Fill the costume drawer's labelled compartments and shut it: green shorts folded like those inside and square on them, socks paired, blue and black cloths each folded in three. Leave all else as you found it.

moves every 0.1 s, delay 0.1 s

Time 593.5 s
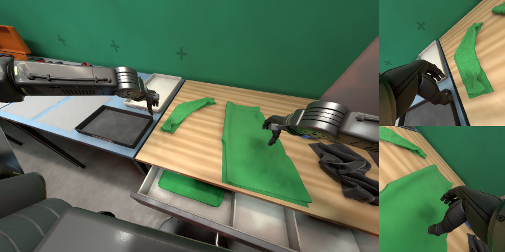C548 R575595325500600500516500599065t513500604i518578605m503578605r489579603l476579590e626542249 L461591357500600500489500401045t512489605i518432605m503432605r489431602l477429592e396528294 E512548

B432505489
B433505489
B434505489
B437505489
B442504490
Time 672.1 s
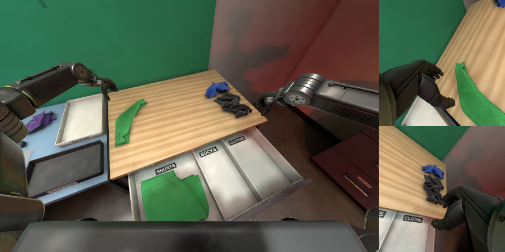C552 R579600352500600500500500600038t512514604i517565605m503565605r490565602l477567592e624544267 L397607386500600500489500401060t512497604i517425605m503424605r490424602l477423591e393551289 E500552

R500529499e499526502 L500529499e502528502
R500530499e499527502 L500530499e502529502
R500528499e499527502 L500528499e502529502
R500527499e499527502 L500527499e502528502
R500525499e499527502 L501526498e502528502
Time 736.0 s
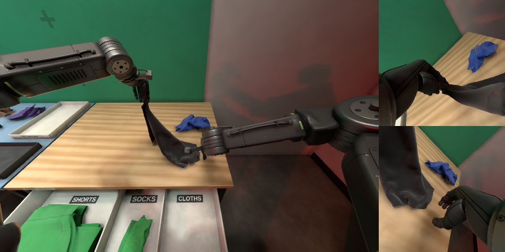C540 R516610335500600500502500600032t512518604i517562605m503562606r490563602l476564592e586540298 L457563364500600500497500400000t512459603i518460605m502459606r489462603l476460592e400526289 E505540

R470514501500485500500t500501500i500498500r500499500
R468514501500484500500t500505499i500497499m500498499r500499500
R468515501500483500500t500498500i501500500m500500501e480509509
R468515500500483501500i500501500e480508508
R469515500500483501500t500497501m500501501 L501499498
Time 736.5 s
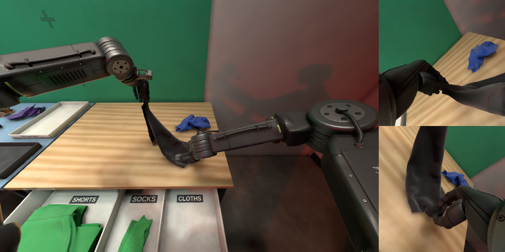C540 R502617336501600500478500598025t513521604i518558605m503559605r490560602l476561592e578544302 L457563364500600500497500400000t512459603i518460605m502459606r489462603l476460592e400526289 E505540

R471514500501485501500t500499501
R479515500501489501500
R490516499
R497516500
R500516499500500500500
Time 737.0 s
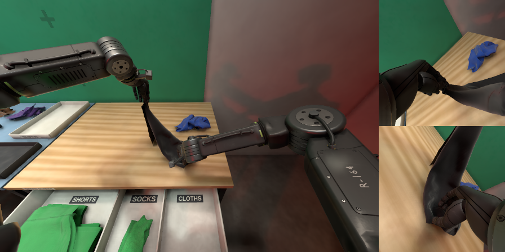C540 R492624336500600500461500592027t513519605i517559605m503559606r490560602l476561592e571549304 L457563364500600500497500400000t512459603i518460605m502459606r489462603l476460592e400526289 E505540

R500516499
R500515499
R500510499
R500505499
Re498500501
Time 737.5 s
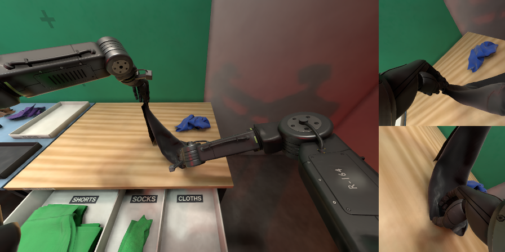C540 R492630337500600500461500592027t513519605i517559605m503559605r490560602l476561592e569554305 L457563364500600500497500400000t512459603i518460605m502459606r489462603l476460592e400526289 E505540

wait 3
Ri501500501
hold
hold
Rt500504499i500497500m500498500r500498500l500497500
Rt500506500i500494500m500495500r500496500l500495500
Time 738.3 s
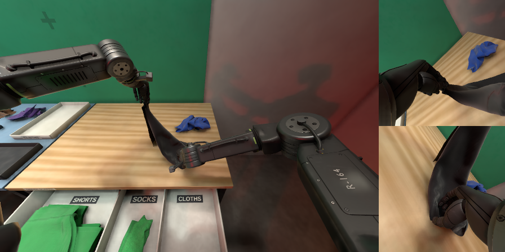C540 R492631337500600501461499592026t513519605i518558606m503558605r490560602l476561592e569555305 L457564365500600500497500400000t512459603i518460605m502459606r489462603l476460592e400527290 E505540

Rl501494500
Rt500504500i500494500m500495500r500496500l501495500
Rt500505500i500494500m500495500r500496500l500495500
Ri500494500m500495500r500496500l500496500
Rt500505500i500493500m500495500r500496500l500495500
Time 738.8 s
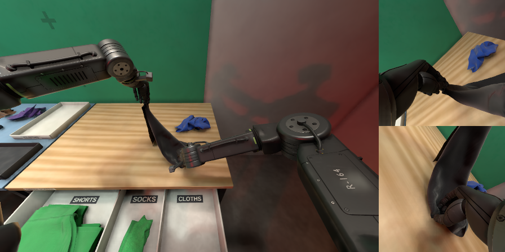C540 R492631337500600501461499592014t513526605i517553606m503553605r490554602l477554592e569555305 L457564364500600500497500400000t512459603i518460605m502459606r489462603l476460592e400527289 E505540

Rt500505500i500493499m500495500r500496500l500495500
Rt500505500i500498499m500495500r500496500l500495500
Rt500506500m500495500r500496500l500495500
Rt500507500m500495500r500496500l500495500
Rm500495500r500496500l500495500
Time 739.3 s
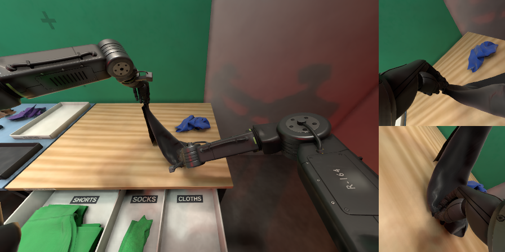C540 R492631337500600500461500592003t513531606i518548605m503545605r490547602l477545592e569555305 L457564365500600500497500400000t512459603i518460605m502459606r489462603l476460592e400527290 E505540

Rt500502499m500494500r500496500l500495500
Rt500503498r500495500l500498500
Rt501521492i500492497m501496497r500495500
Rt504535483i499485493m501493495
Rt506544473i499481490m501491493
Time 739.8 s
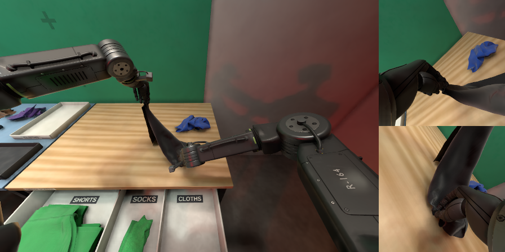C540 R492631337500600500461500592000t513534605i518546605m504541605r490541602l476541592e569555305 L457564365500600500497500400000t512459603i518460605m502459606r489462603l476460592e400527290 E505540

hold
hold
Rm501489494
hold
Rt505538474
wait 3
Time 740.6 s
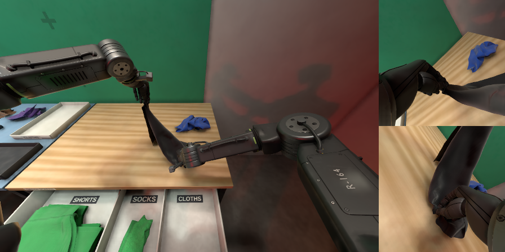C540 R492631337500600500461500592000t514539604i517549605m503542605r490539602l476541592e569555305 L457564365500600500497500400000t512459603i518460605m502459606r489462603l476460592e400527290 E505540

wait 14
Rt505537475
R501496500 L498500500
R502485501 L494500502
R502474503i499477489 L489499503
R502467502e505476497 L488498503
R502465501 L487498503
R501465502 L487499503
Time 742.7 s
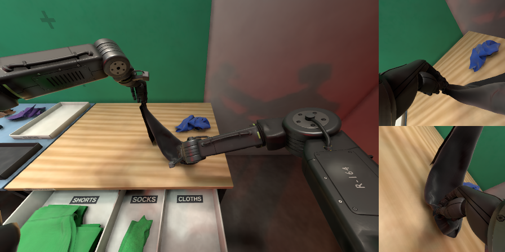C540 R492624337500600500462500592000t514541604i518550606m503542605r490539602l476541592e570549304 L453564365500600500497500400000t512459603i518460605m502459606r489462603l476460592e399527288 E505540

R502466506 L487498504
R503468511 L486497504500501500500
R504468515500501500500 L486496504500502500500
R505468516e502482496 L485495504500502500500
R505467517500501500500e500482496 L485495504500502501500
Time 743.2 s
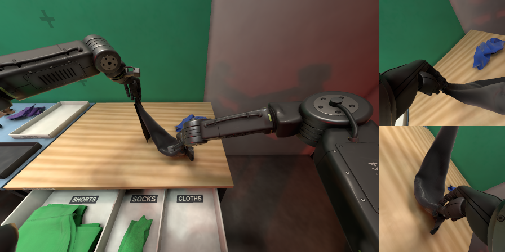C540 R493608341500600500462500592000t514542603i519551606m503542605r490539602l476541592e572540302 L447562368500600500496500400000t512459603i518460605m502459606r489462603l476460592e397529287 E505540

R505467517 L485495503500502501500
R505468517500501500500 L485495503500502500500
R505467517 L485495504500502500500
R505468517 L485495504500502500500
R505468517501501501500 L486495504500502500500t507466477
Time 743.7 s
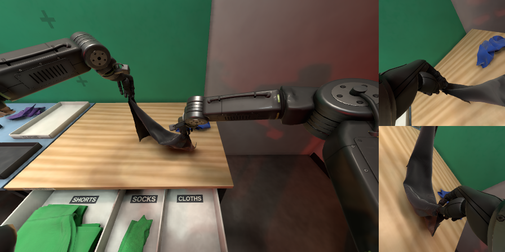C540 R495593350500600500463500593000t515542603i519551606m503542605r490539602l476541592e573533301 L439560370500600500493500400000t512459603i518460605m502459606r489462603l476460592e395530286 E505540

R505468517 L486494504501502500500
R505467516500502500500e495489497 L486494504501503500500
R505468517e492490498 L486494503
R504469517e491492499 L487494504500503501500
R504472517501501500500e491495500 L489494504500503501500
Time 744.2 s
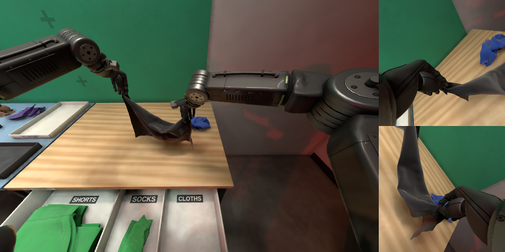C540 R496579358500600500465500594000t515542603i519551606m503542605r490539602l476541592e571528299 L432558372501600500489500401000t512458603i518460605m502459606r489462603l476460592e393531285 E505540

R505472518e490495501 L491493505500503500500
R505472518501501500500 L491493504500502500500
R504472517500501500500 L490494504500502500500
R504473517 L490494504500503500500
R504473517500501500500 L490494504501503500500
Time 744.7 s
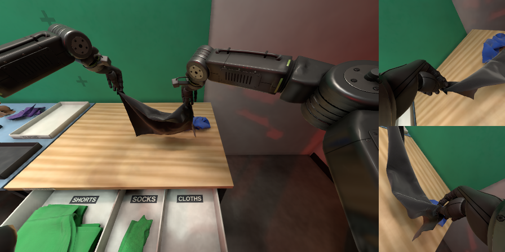C540 R498566367500600500466500594000t515542603i519551606m503542605r490539602l476541592e567526299 L427556375500600500485500401000t512457603i518460605m502459606r489462603l476460592e394531285 E505540

R504472518501502500500 L491494504501503500500
R504472518 L491494504500503501500
R504477514 L492494503500502501500
R503487507 L496496502
hold
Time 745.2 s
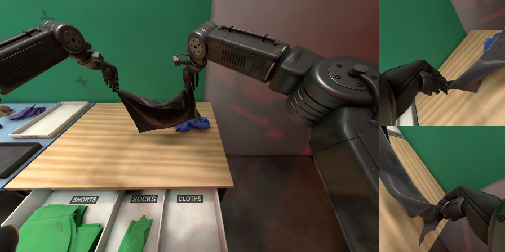C540 R499554375500600500468500595000t515542603i519551606m503542605r490539602l476541592e559525300 L422554377500600500481500402000t512457603i518460605m502459606r489462603l476460592e395531286 E505540

hold
hold
hold
hold
hold
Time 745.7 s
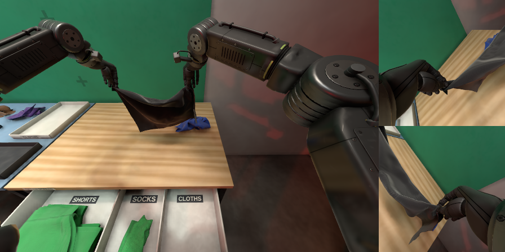C540 R499553376500600500468500595000t515542603i519551606m503542605r490539602l476541592e558524300 L422553378500600500480500402000t512457603i518460605m502459606r489462603l476460592e395531287 E505540

R502499498
hold
hold
hold
hold
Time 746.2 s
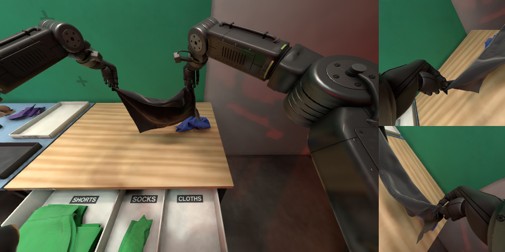C540 R500553376500600500468500595000t515542603i519551606m503542605r490539602l476541592e559524300 L422553378500600500481500402000t512457603i518460605m502459606r489462603l476460592e395531287 E505540

R501500499
hold
hold
hold
hold
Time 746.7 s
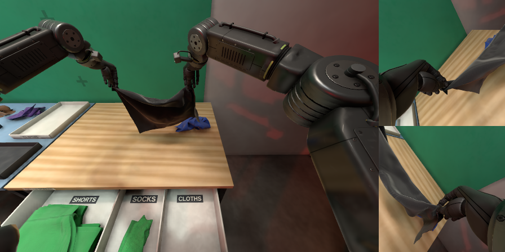C540 R500553376500600500468500595000t515542603i519551606m503542605r490539602l476541592e559524300 L422553378500600500481500402000t512457603i518460605m502459606r489462603l476460592e395531287 E505540

hold
hold
hold
hold
hold
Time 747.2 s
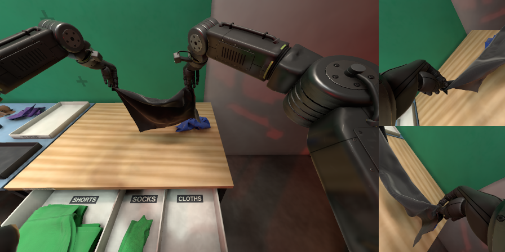C540 R500553376500600500468500595000t515542603i519551606m503542605r490539602l476541592e559525300 L422553378500600500481500402000t512457603i518460605m502459606r489462603l476460592e395531287 E505540

hold
hold
hold
hold
hold
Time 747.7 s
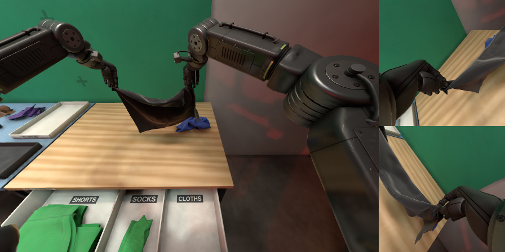C540 R500553376500600500468500595000t515542603i519551606m503542605r490539602l476541592e559525300 L422553378500600500481500402000t512457603i518460605m502459606r489462603l476460592e395531287 E505540

hold
hold
Rm501508500r500508500l499507500
Rr501508500l498509502
Rm501508500r501508500l498511502
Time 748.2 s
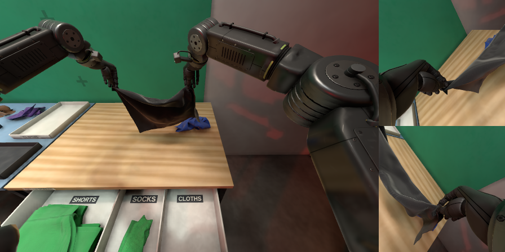C540 R500553376500600500468500595000t515542603i519551606m503543605r490541602l476542592e559525300 L422553378500600500481500402000t512457603i518460605m502459606r489462603l476460592e395531287 E505540

Rm500509499r500508500l499512501
Rm500509499r500509500l501510500
Rm500510500r499510500l501511499
Rm500507500r499511500l502511499
Rr499512500l502510498
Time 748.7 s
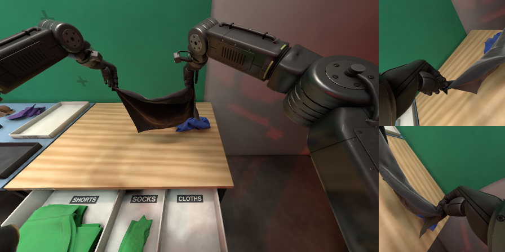C540 R500553376500600500468500595000t511562593i518539602m503564606r490555602l475560593e559525300 L422553378500600500481500402000t512457603i518460605m502459606r489462603l476460592e395531287 E505540

Rr500509500
hold
Rl500501500
hold
hold
